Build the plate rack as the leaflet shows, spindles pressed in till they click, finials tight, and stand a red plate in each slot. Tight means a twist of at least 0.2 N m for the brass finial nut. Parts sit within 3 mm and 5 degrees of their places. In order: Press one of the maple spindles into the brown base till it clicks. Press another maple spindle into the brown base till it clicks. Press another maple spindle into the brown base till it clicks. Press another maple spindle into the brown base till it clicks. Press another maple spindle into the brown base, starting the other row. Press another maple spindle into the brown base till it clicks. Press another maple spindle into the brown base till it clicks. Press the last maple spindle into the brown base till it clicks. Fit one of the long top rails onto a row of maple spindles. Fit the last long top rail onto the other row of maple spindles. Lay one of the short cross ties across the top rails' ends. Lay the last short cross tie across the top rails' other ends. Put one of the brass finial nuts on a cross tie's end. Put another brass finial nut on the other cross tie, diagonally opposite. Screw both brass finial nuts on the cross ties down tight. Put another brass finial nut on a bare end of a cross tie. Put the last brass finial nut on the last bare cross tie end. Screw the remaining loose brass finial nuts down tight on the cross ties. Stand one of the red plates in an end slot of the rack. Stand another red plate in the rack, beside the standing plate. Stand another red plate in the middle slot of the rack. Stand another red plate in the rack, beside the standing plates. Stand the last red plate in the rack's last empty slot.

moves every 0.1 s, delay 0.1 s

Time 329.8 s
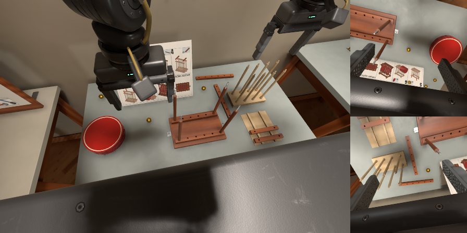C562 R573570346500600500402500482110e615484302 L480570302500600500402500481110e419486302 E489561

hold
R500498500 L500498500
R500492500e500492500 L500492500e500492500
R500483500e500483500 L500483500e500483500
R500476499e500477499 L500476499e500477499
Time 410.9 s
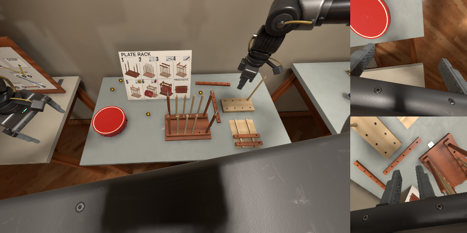C562 R575624364500600500453500411026e618532329 L389612306500600500467500406110e348524265 E489561

R548506531e505504497
R548507530e502507500
R549507530e498507503
R547506531501499499500e493509507
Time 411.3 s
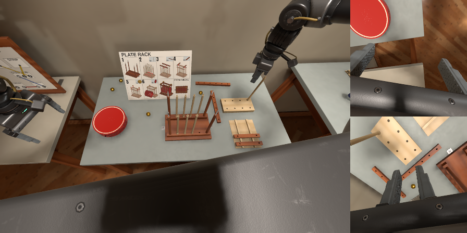C562 R595627377500600499453499412026e621534327 L389612306500600500467500406110e348524266 E489561

R546506530e490514510
R539505526e486512512
R529504519
R518502513
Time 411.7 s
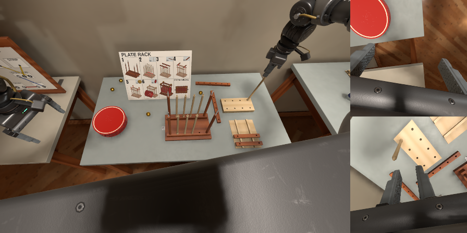C562 R614629388500600500454500411026e617538331 L389612306500600500467500406110e348524265 E489561

hold
hold
R499500500500500500500
hold
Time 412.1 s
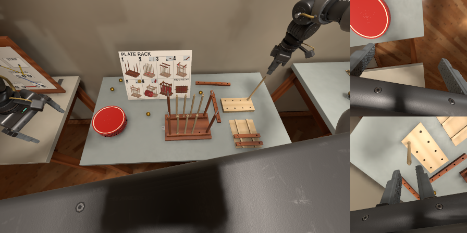C562 R619629392501600500454500411026e615539333 L389612306500600500467500406110e348524265 E489561

hold
hold
hold
R500509498
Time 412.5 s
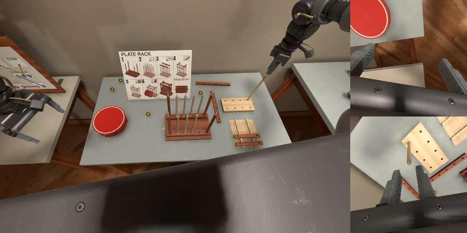C562 R619629392500600500454500411026e614539333 L389612306500600500467500406110e348524265 E489561

R501520498e502518501
R501530498e500524502
R501533500e496522503
R500529500
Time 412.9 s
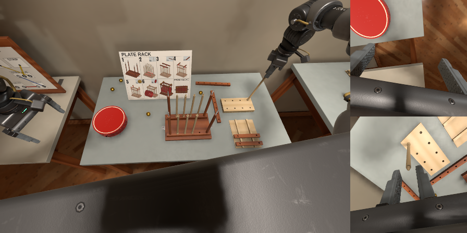C562 R619637391500600500454500411026e614545334 L389612306500600500467500406110e349524266 E489561

R500520500500500500474
R500510499
R499505499
hold
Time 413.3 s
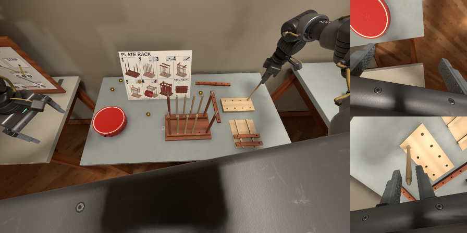C562 R619646391500600500454500411025e612551335 L389612306500600500467500406110e348524265 E489561

hold
hold
hold
hold
R500489500
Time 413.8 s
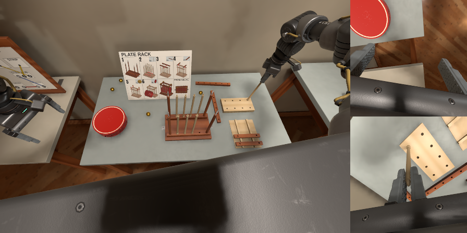C562 R619646391501600500454500411009e613551335 L389612306500600500467500406110e349524265 E489561

R500477500
R499464499
R495461495
R481469488
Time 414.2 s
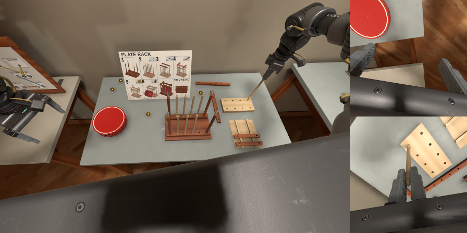C562 R619638391500600500454500411009e615546333 L389612306500600500467500406110e348524265 E489561

R468483480
R458494474
R454498471e512495490
R452500470e507497494
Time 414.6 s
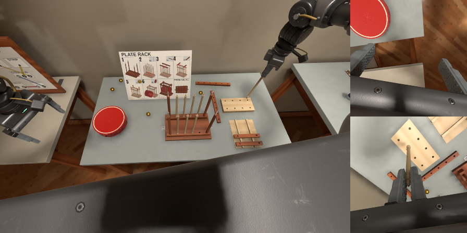C562 R607630384501600500454501411009e621540328 L389612306500600500467500406110e349524266 E489561

R450500470e501498499
R450501469e498500502
R450500469e493499506
R450501469e489498509
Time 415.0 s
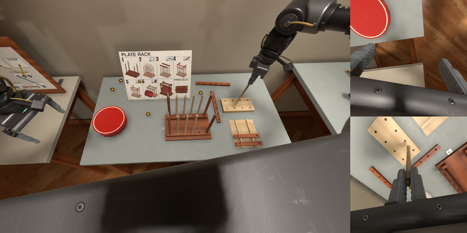C562 R588629372501600501454501411009e622539327 L389612306500600500467500406110e348524266 E489561

R450501470e483495513
R451501470e479492515
R451500469e474492517
R451500469e471497518
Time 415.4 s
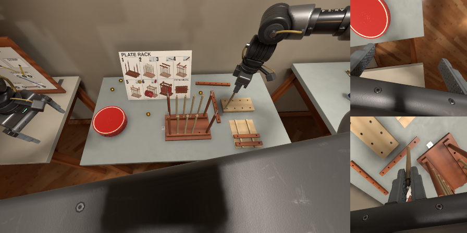C562 R567630359501600501454501411009e616537332 L389612306500600500467500406110e348524265 E489561

R451499470e468499519
R451500469e463500520
R453501469e458500520
R460501470e462500516
